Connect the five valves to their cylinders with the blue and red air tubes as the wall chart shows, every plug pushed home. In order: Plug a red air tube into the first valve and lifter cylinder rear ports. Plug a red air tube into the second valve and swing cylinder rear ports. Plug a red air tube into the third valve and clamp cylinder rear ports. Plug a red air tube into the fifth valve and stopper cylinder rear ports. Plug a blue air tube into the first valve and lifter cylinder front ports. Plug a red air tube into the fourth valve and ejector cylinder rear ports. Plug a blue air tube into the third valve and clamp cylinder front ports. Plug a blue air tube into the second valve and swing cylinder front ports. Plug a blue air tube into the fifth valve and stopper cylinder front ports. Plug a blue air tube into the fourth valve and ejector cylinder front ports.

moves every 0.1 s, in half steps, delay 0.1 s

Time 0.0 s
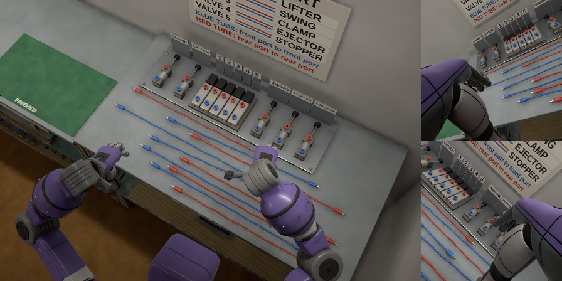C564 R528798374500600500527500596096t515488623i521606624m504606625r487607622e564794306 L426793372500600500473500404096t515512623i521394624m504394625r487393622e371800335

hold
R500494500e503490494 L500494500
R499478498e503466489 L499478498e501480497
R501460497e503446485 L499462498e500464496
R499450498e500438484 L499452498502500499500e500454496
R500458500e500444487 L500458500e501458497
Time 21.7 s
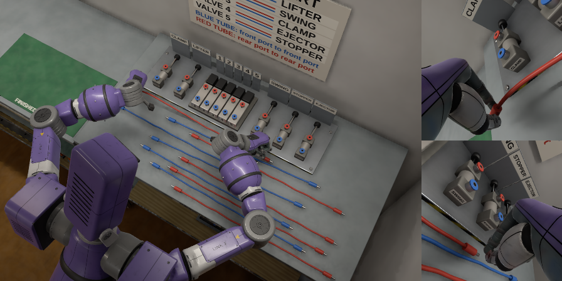C564 R537853410534591475569494572000t512543623i520549624m506545563r490543556e526811333 L418853481462591519469507405002t512466624i516443626m507456564r490458556e359816424

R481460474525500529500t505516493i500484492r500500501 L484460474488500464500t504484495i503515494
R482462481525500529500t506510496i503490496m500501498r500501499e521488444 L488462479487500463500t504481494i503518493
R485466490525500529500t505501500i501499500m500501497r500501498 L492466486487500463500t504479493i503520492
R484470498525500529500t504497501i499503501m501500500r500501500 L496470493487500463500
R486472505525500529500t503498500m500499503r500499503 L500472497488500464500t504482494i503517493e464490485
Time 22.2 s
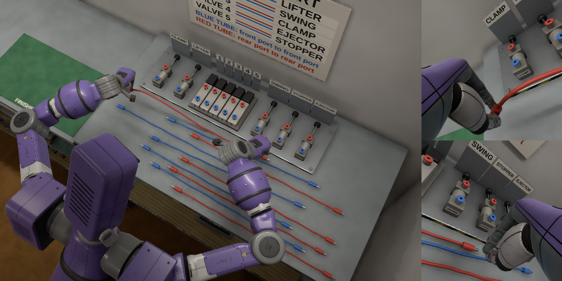C564 R532844406510599497571495570000t512542623i519550625m506546561r490544554e531809319 L416844475493599508472506404001t512466624i516443626m507455563r490457556e345814420

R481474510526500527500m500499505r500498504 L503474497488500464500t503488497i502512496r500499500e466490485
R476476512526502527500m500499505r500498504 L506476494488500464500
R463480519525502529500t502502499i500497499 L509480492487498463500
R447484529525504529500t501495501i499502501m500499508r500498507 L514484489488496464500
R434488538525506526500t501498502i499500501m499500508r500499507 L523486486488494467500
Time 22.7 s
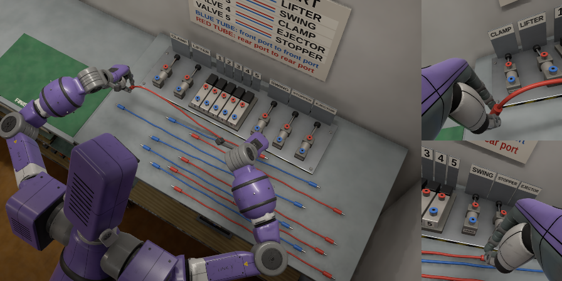C564 R524837410485597520573497568000t513540622i518552625m507544567r490541560e533810312 L419837473525597497474504403002t512466625i516443626m507455563r490456556e336813417

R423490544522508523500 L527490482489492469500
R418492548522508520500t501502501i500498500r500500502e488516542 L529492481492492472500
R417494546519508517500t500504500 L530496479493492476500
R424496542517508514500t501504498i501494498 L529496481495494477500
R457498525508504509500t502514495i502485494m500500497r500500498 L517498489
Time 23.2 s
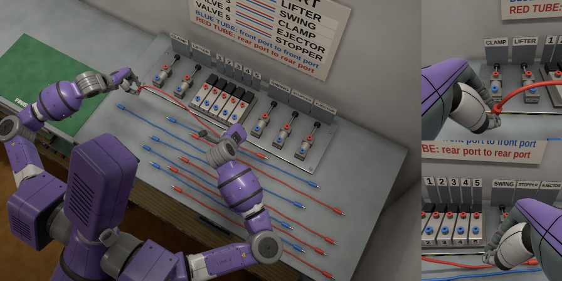C564 R503835422470587540578498563000t514539625i517552626m506544575r490540566e530815321 L427835468549587492481502402002t512466625i516443626m507455563r490456556e334815415

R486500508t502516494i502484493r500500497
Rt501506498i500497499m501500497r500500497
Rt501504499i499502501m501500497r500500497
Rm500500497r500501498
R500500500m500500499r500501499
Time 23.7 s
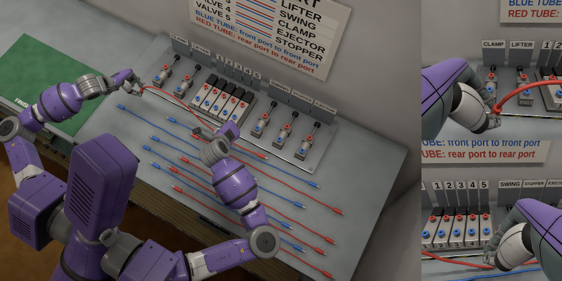C564 R499834425469585542579499562000t514539624i518549625m507544570r490540562e528816324 L429834467552585492482502402002t512466625i516443626m507455563r490456556e333816414

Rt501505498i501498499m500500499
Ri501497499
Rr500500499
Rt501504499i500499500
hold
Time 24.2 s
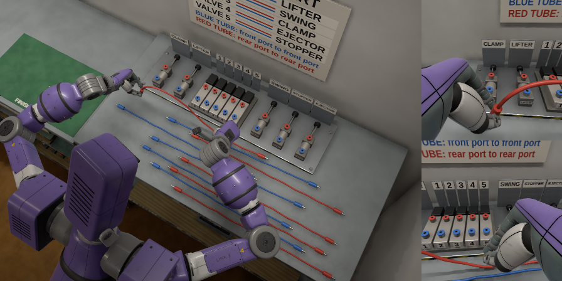C564 R499834425469585542579499562000t514539624i518549625m507544569r490541561e528816324 L429835467552585492482502402002t512466625i516443626m507455563r490456556e333816414

Ri500499499
hold
R506502500496498496500t501499499i500502500m500500501r500500501 L498502504503502506500
R511506500490498490500t501492500i499510501m500499504r500499504 L496508510505502514500
R517510500485496484500t500487501i498515501m500499505r500499505 L493514515508504523500
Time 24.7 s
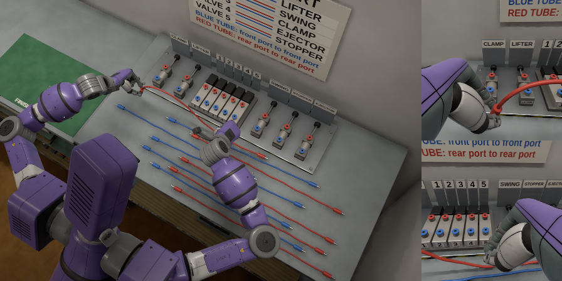C564 R500835424470587540578498562000t514539623i518552625m507544569r490541561e528816325 L428835467550586493481503402002t512466625i516443626m507455563r490456556e334816414

R521510499482494478500t500489501i498513500 L490518521512506530500
R526512498479492476500 L490518524515506533500
R527514499477492473500 L490522524515506536500
R527516499475492474500i499501500 L491522525515508536500
R527516499477492473500t501500500 L490524527515508536500
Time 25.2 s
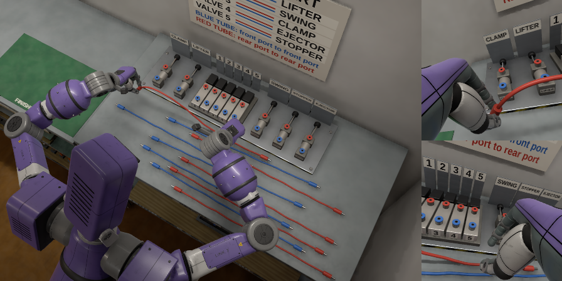C564 R506838423487597522574495568012t514528624i516566626m507543574r490540566e527812329 L425840473524597501475507404002t512466625i516443626m507455563r490456556e340815418

R527516499477492473500 L490522524516506537500
R527516499477492473500t501501500 L488524522516506537500
R527516499475492474500t500501500e493480518 L490524524515506536500t503486496i502514495
R525516501476492475500 L490526524513508534500t503487496i502512496
R527516499477492473500 L488526522515508536500
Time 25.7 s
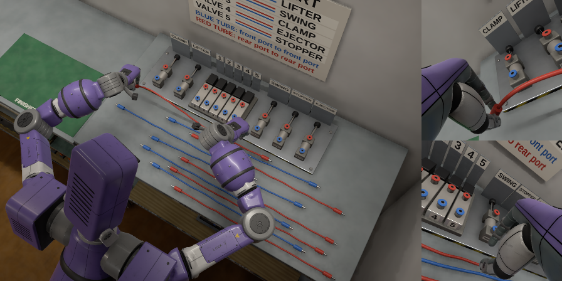C564 R515843422509600500567494574011t515528624i515566626m507543574r490540566e525809335 L421846480492599514465511407002t512466625i516443626m507455563r490456556e347816421

R526518498477492473500 L488526522516506537500
R526520498478492474500 L488526522516506537500e524498508
R525520501478492474500 L490528521515508536500
R524522499477492473500 L487530518515508536500
R524524499477490473500 L486534517515508536500
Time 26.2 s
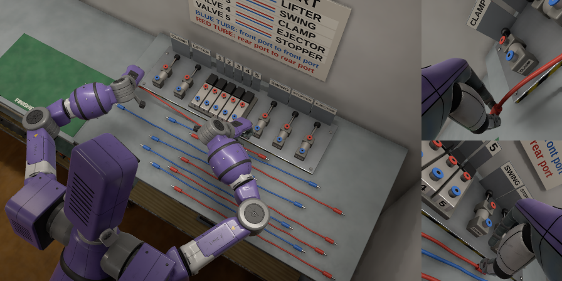C564 R522847421533593481560495580011t515528624i515566626m507543574r490540566e522806340 L416853487463588529456510411002t512466625i516443626m507455563r490456556e353816423

R523526498477492473500 L486534517515506536500
R521528499478492474500 L487534515513506534500
R517530500478492477500 L486534514511506526500
R514530500482494481500 L483532514507502513500
R509532497489496488500e491506511 L483530511
